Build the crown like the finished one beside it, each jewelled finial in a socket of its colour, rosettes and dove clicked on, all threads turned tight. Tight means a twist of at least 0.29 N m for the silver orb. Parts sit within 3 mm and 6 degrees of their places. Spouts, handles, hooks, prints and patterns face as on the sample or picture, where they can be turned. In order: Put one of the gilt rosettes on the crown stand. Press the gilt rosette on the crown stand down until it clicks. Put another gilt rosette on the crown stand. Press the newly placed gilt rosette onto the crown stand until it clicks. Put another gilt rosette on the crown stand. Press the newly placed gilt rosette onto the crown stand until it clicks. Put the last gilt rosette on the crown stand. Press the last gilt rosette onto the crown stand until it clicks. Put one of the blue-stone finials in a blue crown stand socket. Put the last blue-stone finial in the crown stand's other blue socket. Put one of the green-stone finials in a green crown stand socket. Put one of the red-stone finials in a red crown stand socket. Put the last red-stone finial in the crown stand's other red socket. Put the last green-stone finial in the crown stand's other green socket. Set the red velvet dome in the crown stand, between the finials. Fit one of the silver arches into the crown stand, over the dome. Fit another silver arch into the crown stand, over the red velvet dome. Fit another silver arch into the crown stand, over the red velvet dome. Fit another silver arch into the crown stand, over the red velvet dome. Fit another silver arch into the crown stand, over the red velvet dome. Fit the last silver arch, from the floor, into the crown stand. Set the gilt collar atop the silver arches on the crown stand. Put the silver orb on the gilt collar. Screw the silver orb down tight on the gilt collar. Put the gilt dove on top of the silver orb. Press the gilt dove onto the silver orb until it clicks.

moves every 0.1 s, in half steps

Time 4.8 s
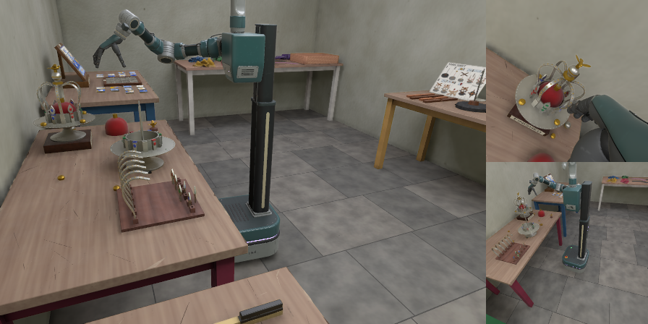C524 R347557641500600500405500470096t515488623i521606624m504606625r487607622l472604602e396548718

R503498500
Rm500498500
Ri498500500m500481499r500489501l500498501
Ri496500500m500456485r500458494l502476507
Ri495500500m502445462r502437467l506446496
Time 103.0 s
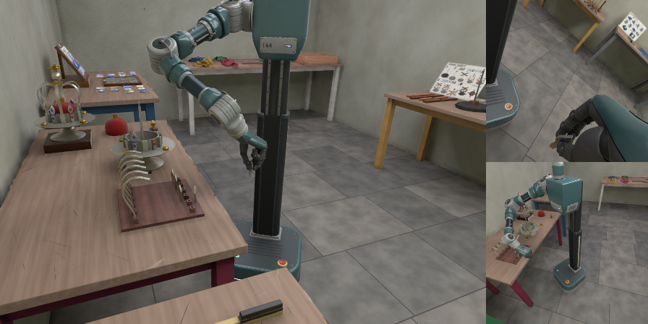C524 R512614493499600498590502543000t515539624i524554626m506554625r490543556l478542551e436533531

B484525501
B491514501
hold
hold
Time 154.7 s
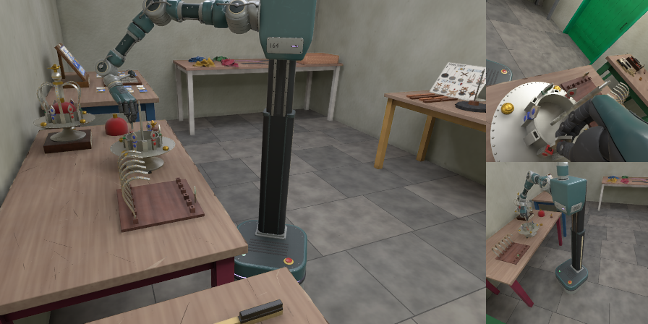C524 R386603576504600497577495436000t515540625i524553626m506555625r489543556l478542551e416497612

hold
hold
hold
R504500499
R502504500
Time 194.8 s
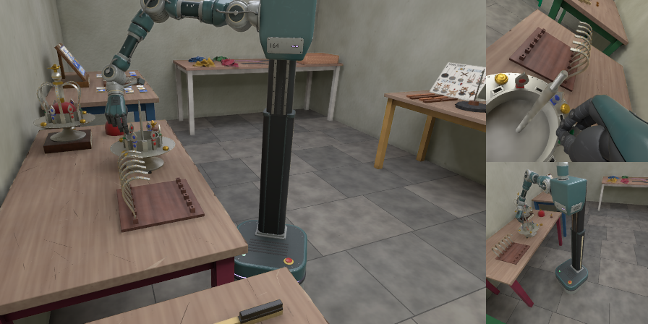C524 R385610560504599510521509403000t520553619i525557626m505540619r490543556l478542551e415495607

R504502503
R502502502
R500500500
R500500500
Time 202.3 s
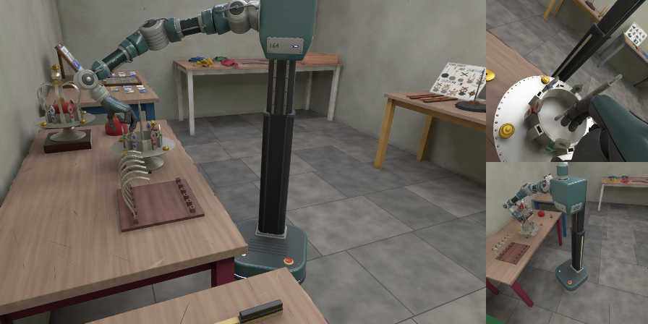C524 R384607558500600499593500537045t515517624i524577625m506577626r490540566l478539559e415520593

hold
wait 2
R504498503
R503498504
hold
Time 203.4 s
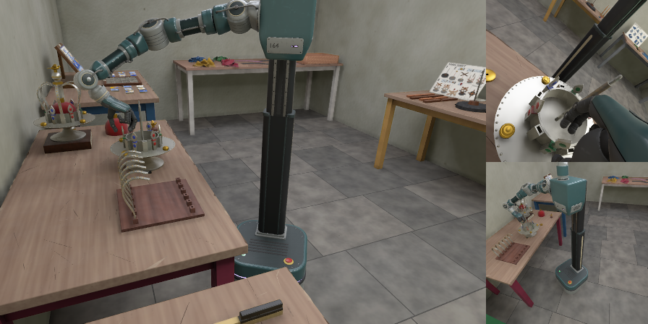C524 R384607558500600499592500538036t515521624i524572625m506572625r490540566l478539559e415520593

Rt500504500i500495500m500495500
R504498501i500495500m500496500
Rt500504500i500495500m500495500
Rt500504500i500495500m500495500
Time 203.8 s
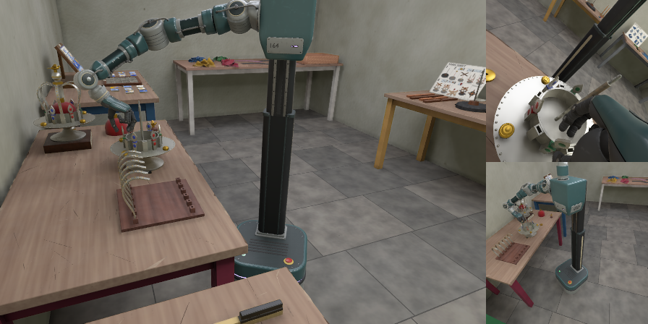C524 R384607558500600499592500538026t515525624i524566625m506566625r490540566l478539559e415520593

Rt500504500i500495500m500495500
Rt500504500i500495500m500495500
Rt500504500i500495500m500495500
Rt500504500i500495500m500495500
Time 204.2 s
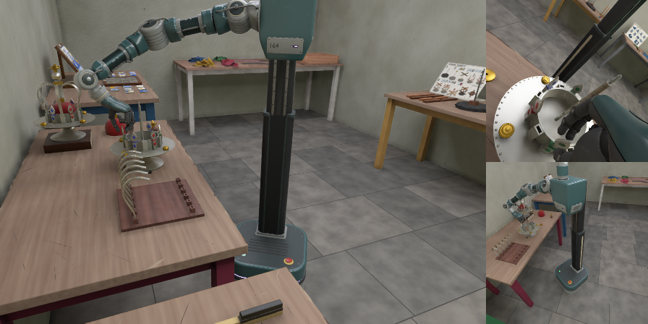C524 R384607558500600499593500538015t515529624i524560625m506560625r490540566l478539559e415520593

Rt500504500i500495500m500495500
Rt500505500i500495500m500495500
Rt500505500i500495500m500495500
Rt500505500i500495500m500495500
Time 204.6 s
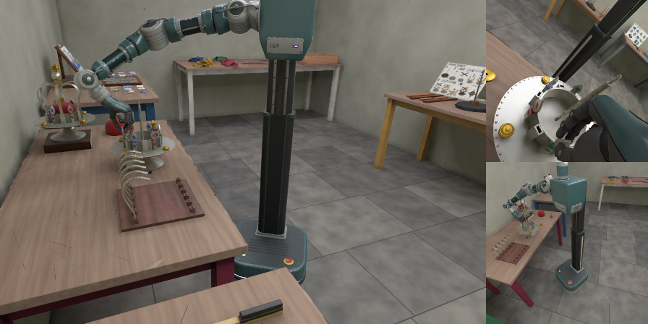C524 R384607558500600499593500538004t515535624i524554626m506554626r490540566l478539559e415520593

Rt500505500i500495500m500496500
Rt500502499i500498499m500499499
Rt501510496i498495497m500496497r500500499l501500499
Rt502518493i497492496m499492495r500500497l501500497
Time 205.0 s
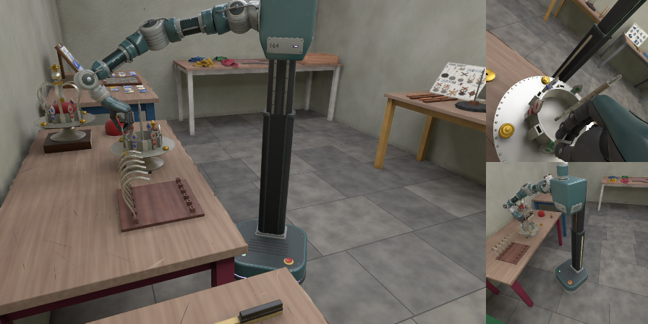C524 R384607558500600499592500538002t515536624i524553626m506553625r490540566l479539559e415520593

Rt502521492i497490496m499490495
Ri498490496r500500497l501500497
Rr500500497l501500497
hold
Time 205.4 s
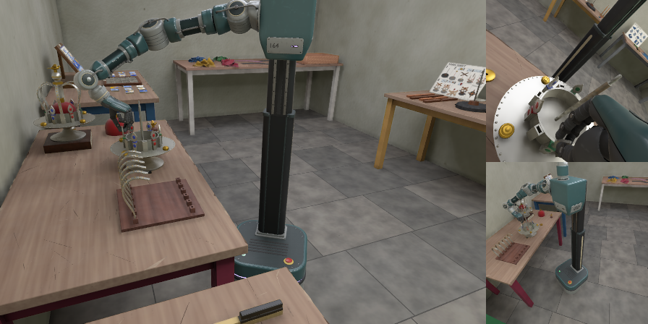C524 R384607558500600499592500538000t515538624i524552625m506552625r490540561l479539555e415520593

Rt503525489i497487494m499488493r500500497l500500498
R502504502t504530485i496484492m499485491r500501497l500500498
R502508502t504531485l500501498
R504510501r500501498
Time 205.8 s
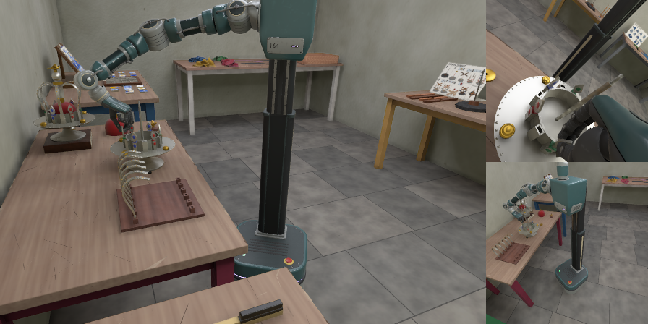C524 R384608558500600499593500538000t515538624i520552625m505552625r490540558l479539553e415520593

R504514501i500483492r500501498l500501499
R502518500l500501499
R502522498t504530485r500501499
R502522498
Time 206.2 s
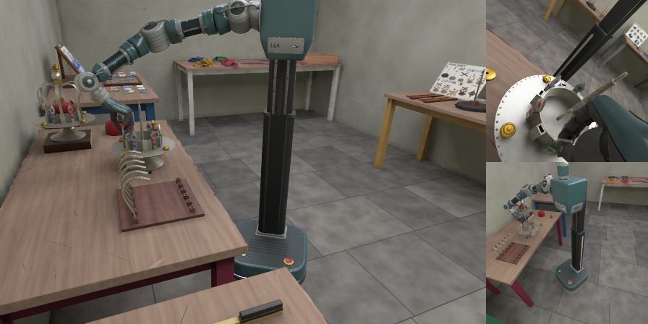C524 R384609558500600499593500538000t515539623i519552625m505552624r490541556l479541551e416522592

R502522498
Rt503530485m499485492r499502499l500501499
hold
hold
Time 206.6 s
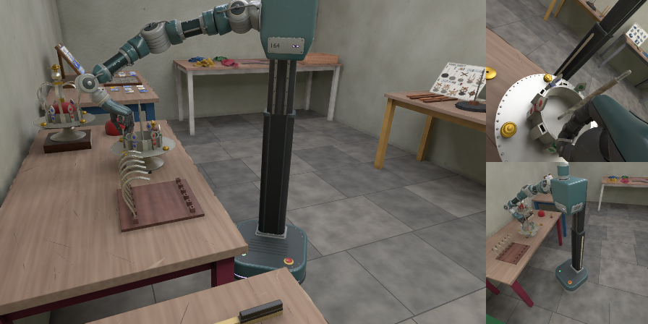C524 R384610558500600499593500538000t515539623i519552625m507552624r490543556l478542551e416523591

R502516498t505535481i500481491m497482490
R502518498t506539477i499478489m497480488
R502518498t506540476
hold
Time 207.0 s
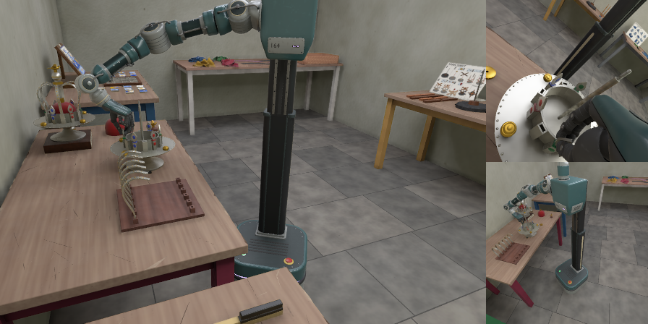C524 R384611558500600499593500538000t516539623i523552625m506552625r490543556l478542550e416523591

R502518498m498479487
hold
Rt504531484i497483492m499484491
R502516498t501511496i499494498m499494498
R502514498t500499500i501500500m500501500
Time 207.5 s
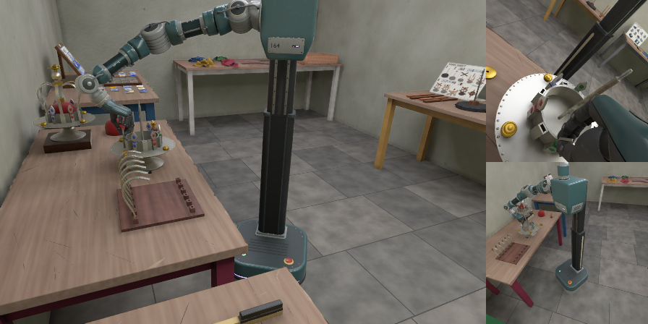C524 R384611558500600499593500538000t516539623i521554626m505553625r490543556l478542550e416523591

R502510500t500499500i502501500
R504500503t500498499i500501499m500501499
R504490503t500498499i500501499m500501499
R503486504t500494500i500507499m500506499r500499501l500499501
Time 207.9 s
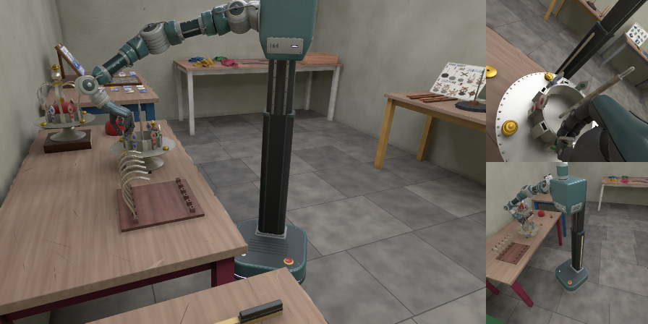C524 R384611558500600499592500538005t516536623i523556625m506556625r490543556l478542551e416523591

R506476503i501508500m500507500r500499502l501497503
R506464503t499497501i501506500r500498506l500499504
R506442503t499499501i501502500r500499504l500499503
R506424503i500499500r500499507l501499505
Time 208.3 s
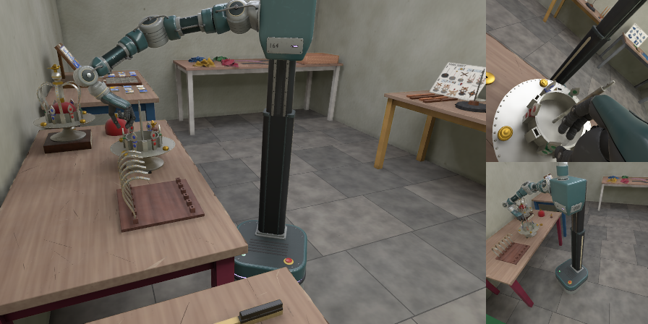C524 R384602558500600499592501538016t515532624i524563625m506562625r490541561l478540555e415517595

R504412503r500499505l501499504
R504410503m500499500r500499504l501500504
R504428503l500500502
R504452503r500500501
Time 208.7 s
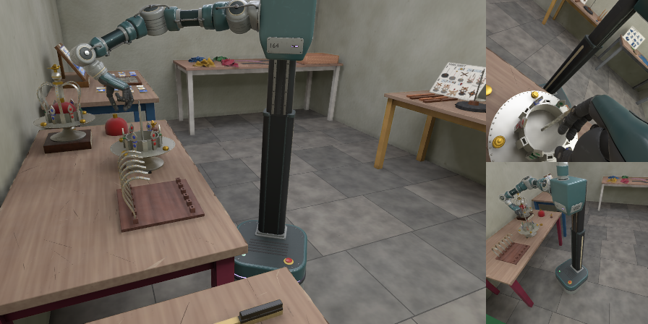C524 R384586558499600499592501538015t515532624i523562625m506562625r490540566l479539559e414507601

R502476500
R502492500
hold
hold
B500499499
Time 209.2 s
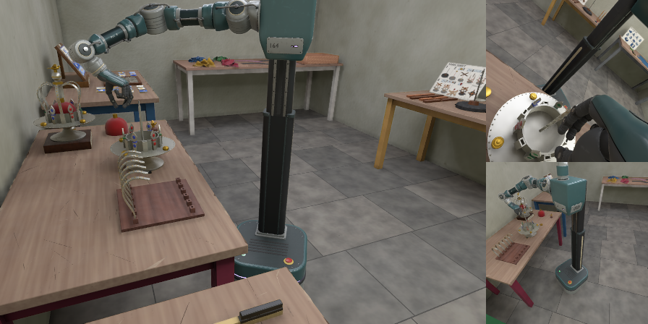C524 R384583558500600499593500538015t515532624i523562625m506562625r490540566l478539559e414506602

B498495497
B497490493
B495484489
B493479485
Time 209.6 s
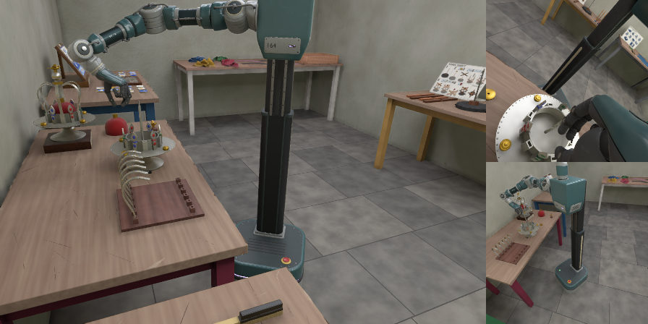C524 R380583563500600499593501536015t515532624i523562625m506562625r490540566l478539559e410506606

B491475483
B490471480
B489467477
B488464474
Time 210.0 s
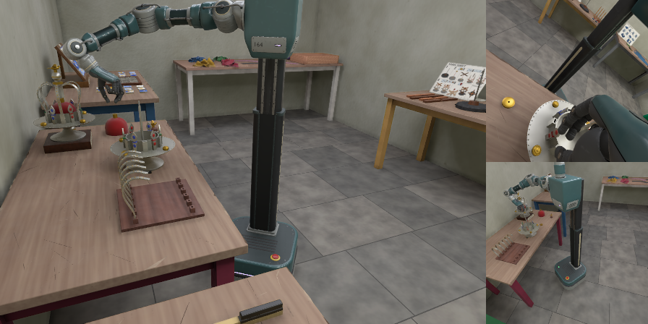C524 R367583580500600499595500531015t515532624i523562625m506562625r490540566l478539559e400506621

B487462473
B486459471
B485457470
B484456469
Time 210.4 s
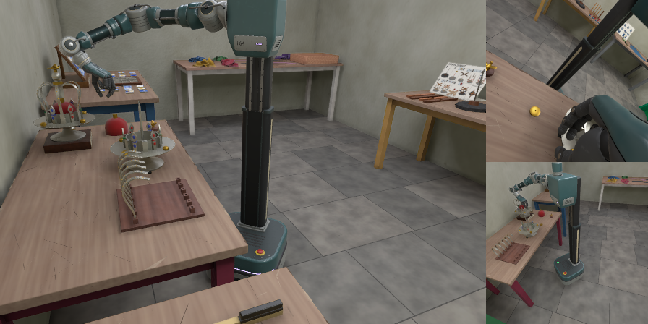C524 R350583605500600499598500522015t515532624i523562625m506562625r490540566l478539559e386506643

B484457469
B485457469
B485457470
B486458471
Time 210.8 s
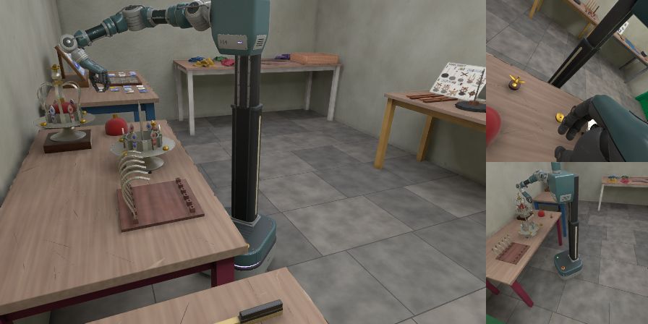C524 R336583630500600499599500514015t515532624i523562625m506562625r490540566l478539559e374506668

B487461473
B488464474
B488467477
B489470479
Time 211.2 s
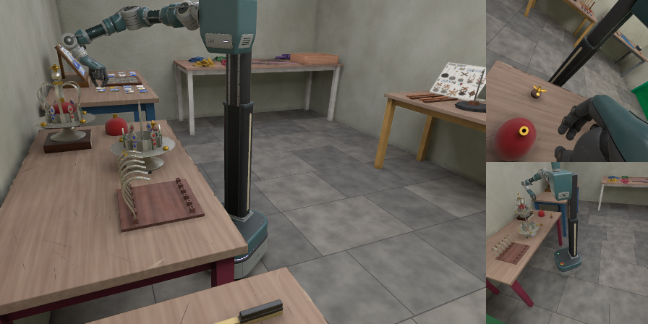C524 R324583656500600499600500506015t515532624i523562625m506562625r490540566l478539559e365506690

B491474482
B493479485
B495484488
B497489492
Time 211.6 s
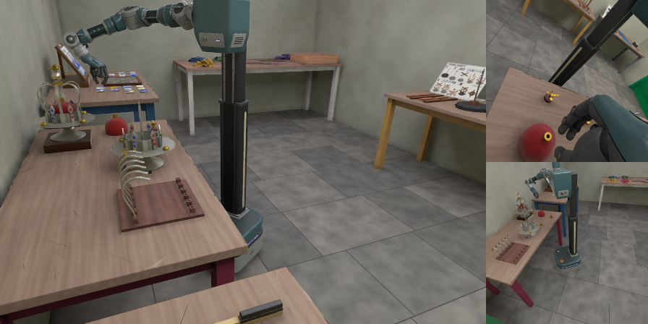C524 R317583674500600499600500500015t515532624i523562625m506562625r490540566l478539559e361505703

B498494496
hold
hold
hold
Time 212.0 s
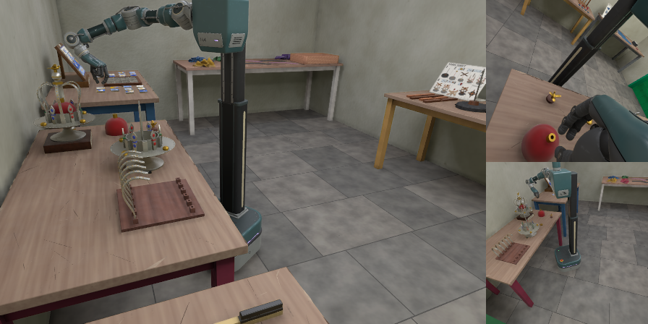C524 R317583677500600499600500499015t515532624i523562625m506562625r490540566l478539559e360505705

hold
hold
R512510497504516499500t500494500i500506500m501506500
R518522491510532499500t500490500i500510500m501510500
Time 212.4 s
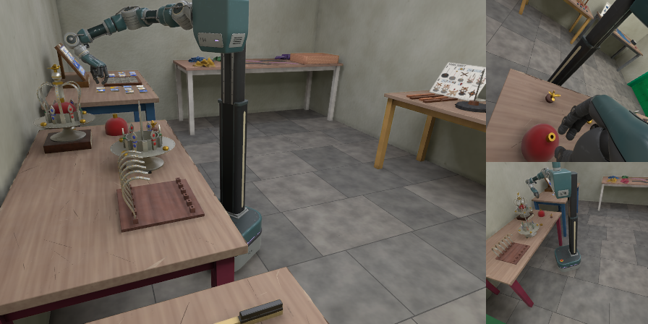C524 R317584676500600501600500495017t515530624i523563625m506563625r490540566l478539559e361506705

R523532486514544498500m500509500
R524536483515552496500
R523538486517558493500
R521538486519562493500
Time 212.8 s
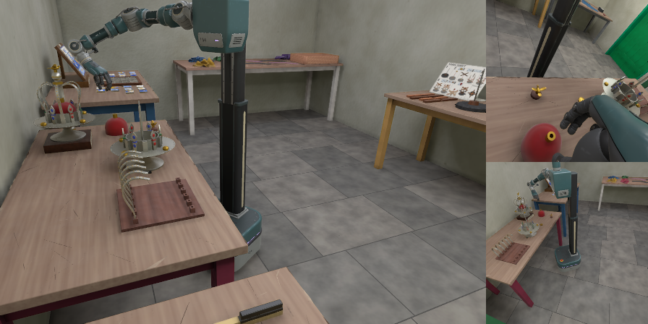C524 R322592673506599512591499458035t515522624i523572625m506572625r490540566l478539559e360508705

R523540486516564491500
R524542487515564488500
R522544488513564486500
R519546487510562485500
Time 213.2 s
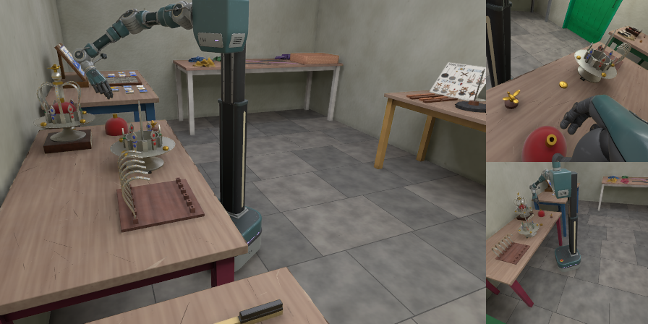C524 R326600671521596517565500424035t515522624i523572625m506572625r490540566l478539559e360510705

R522548488508560485500
R522548488507556486500
R522544490505546488500
R518538491504534491500
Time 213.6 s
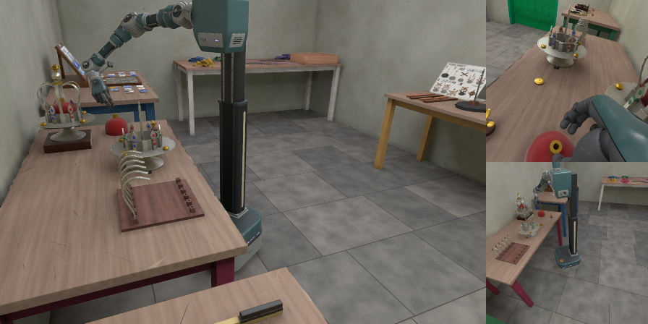C524 R331612668540591509523500403035t515522624i523572625m506572625r490540566l478539559e361514704

R515528494502522493500
R510518497499512498500
R506508498
R504500499500500500500
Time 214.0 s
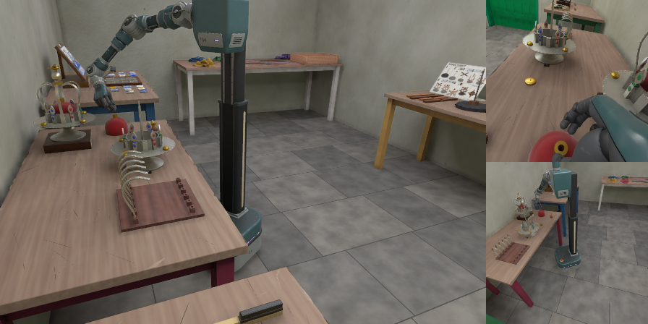C524 R333617667543590505512500401035t515522624i523572625m506572625r490540566l478539559e361517704

hold
hold
R504510499
R504524499498500501500
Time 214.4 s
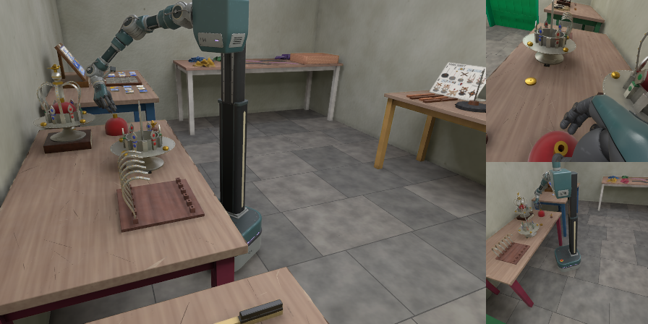C524 R333617667544590506512500401035t515522624i523572625m506572625r490540566l478539559e361518704

R504530499
R502530499
R502522499499500502500
R504510501
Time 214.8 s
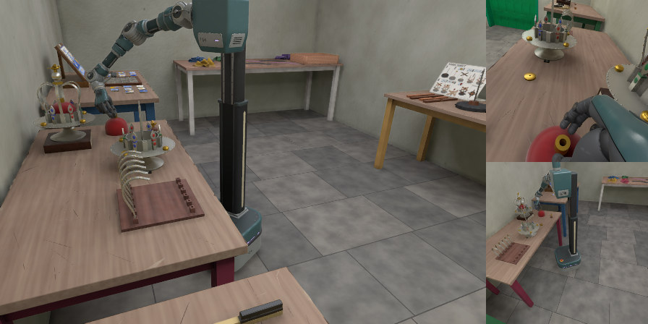C524 R333624666544590504512499401035t515522624i523572625m506572625r490540566l478539559e362524702

R504502501
hold
hold
Rt500502500i500498500m500498500
Rt500505500i500496500m500496500
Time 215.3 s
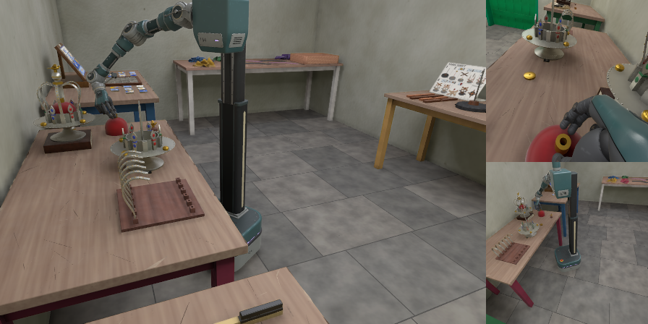C524 R333624666543590504512499401033t515523624i523571625m506571625r490540566l478539559e362524702

Rm500496500
Rt500504500i500496500m500495500
Rt500503500i500496500m500495500
Rt500499500i500496500m500495500
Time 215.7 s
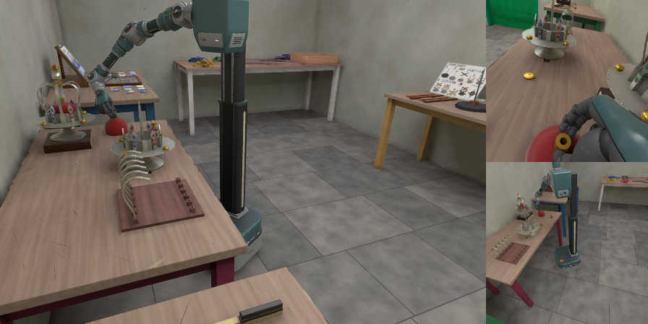C524 R333624666543590504512499401024t515526624i523566625m506565625r490540566l478539559e362524702

Rt500498500i500496500m500495500
Ri500496500m500495500
Ri500496500m500495500
Ri500496500m501500500
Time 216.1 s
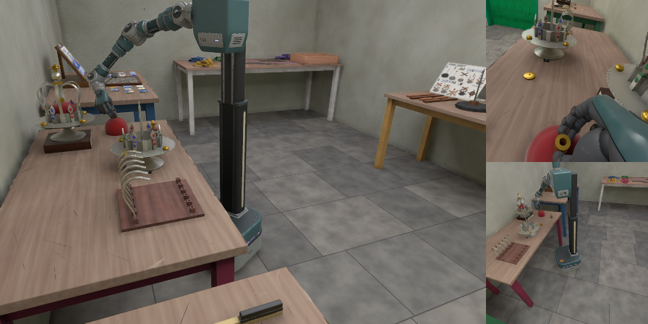C524 R333624666543590504512499401021t515525624i523561625m506560626r490540566l478539559e362524702

Ri500496500m500501500
Ri500495500
Rt501505499i500499499m500497499
Rt501512498i499496498m500494498r500500497l501501498
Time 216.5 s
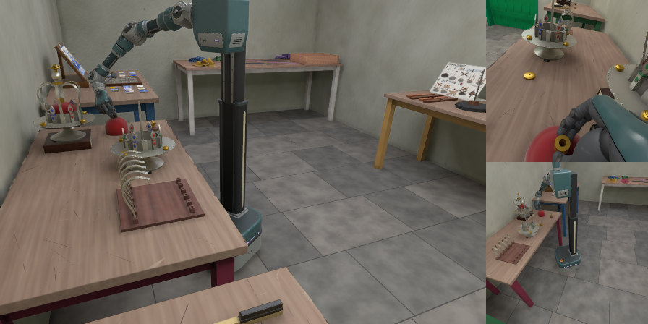C524 R333624666543590504512499401019t515525624i524558625m506559625r490540566l478539559e362524702

Ri499497498
R504492499i499495498r500500497l501501497
R504484499t501512497i499494498m499494498r500500497
R502474501t501514496i499493498m499493497r500500497l500500498
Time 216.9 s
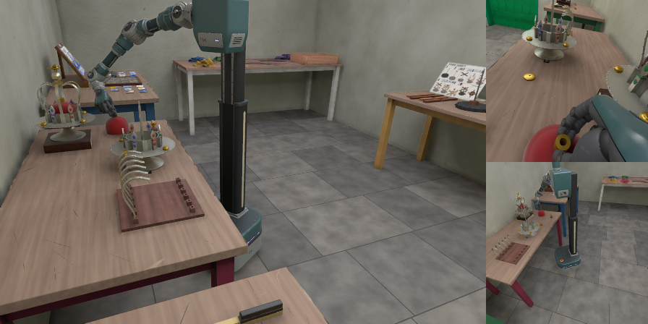C524 R333623666543590504512499401016t515527624i523559625m506558625r490540562l479540556e362523702

R504468501r500500497l500500498
R504468499t501516496i499491497m500492497r500500497l500500498
R504476499t501517495i498490496m500491496l500501498
Rt501520494i498489496m500490495r500501497l500501498
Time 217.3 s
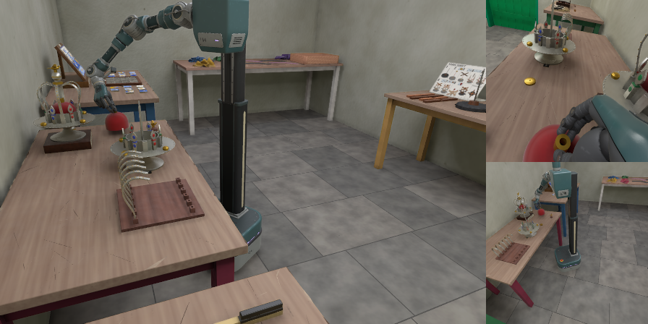C524 R333617666543590504512499401015t515527624i524558625m506558625r490540559l478541553e361517704

Rl500501498
Rt502521494l500501498
Rr500501499
R504492501
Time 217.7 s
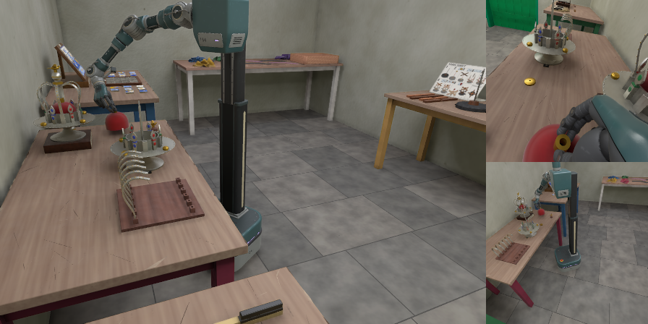C524 R333617666543590504512499401015t515527624i524558625m506558625r490541557l478542551e361517704

R504470501
R502444499m499490495r499501499
R502422499
R504408499
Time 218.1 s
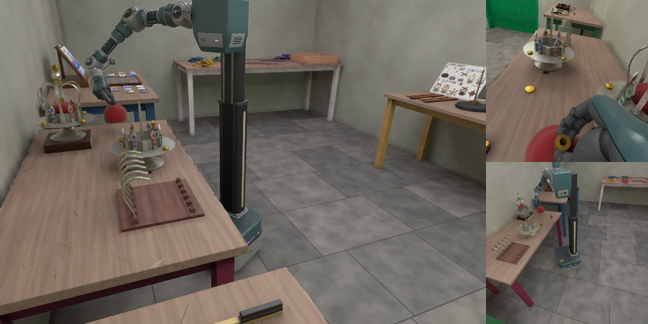C524 R333604666543590504512499401015t515528624i524558625m506558625r490542556l478542551e362508707

R504400499
R504398499
R504398499
R504398499
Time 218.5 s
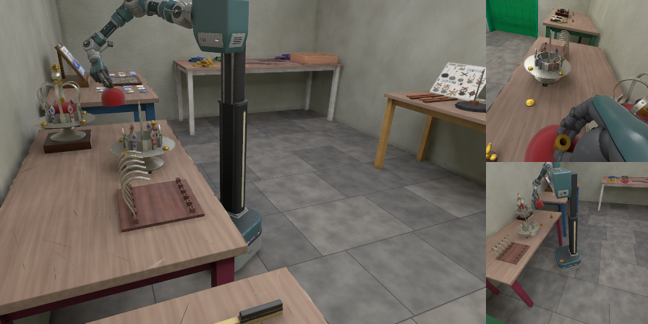C524 R333585666543590504512499401015t515528624i524558625m506558625r489542556l478542551e365490710

R504398501e523446515
R504398499
R502400501
R502402499
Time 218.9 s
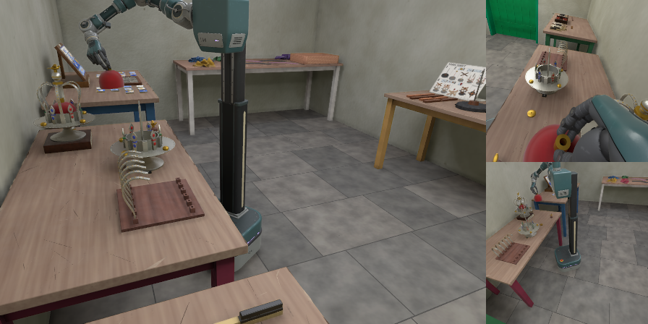C524 R333560666543590504512499401015t515528624i524558625m506558625r489542556l478542551e370476713

R504406499
R504416499
R504438499
R502460499
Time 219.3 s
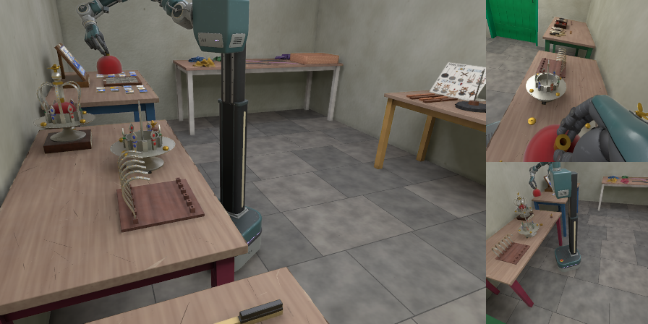C524 R333544666543590504512499401015t515528624i524558625m506558625r489542556l478542551e375468714

R502480499
hold
R504500499502500499500
hold
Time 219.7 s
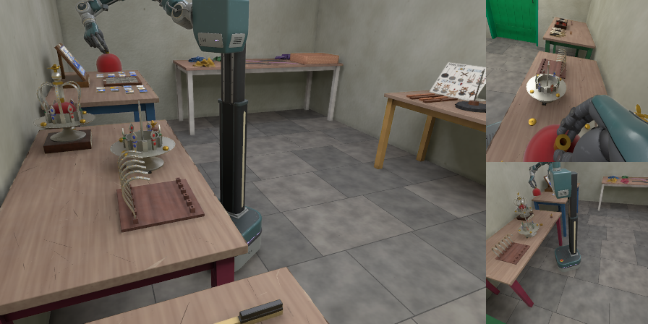C524 R333543666543590504512499401015t515528624i524558625m506558625r489542556l478542551e376467714

hold
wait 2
B501502500
B502506500
R504498499 B504513500
